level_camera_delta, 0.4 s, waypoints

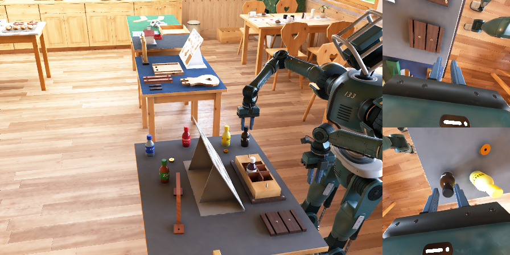R 311 943 1756, 0 100 -1, -98 0 -20, 37. L 480 847 1156, 0 100 1, 98 0 19, 22. Base. Camera 1904, 1 47 88, 100 -1 0

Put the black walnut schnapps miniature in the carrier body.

R500501500499500500464 L500500501500499500500
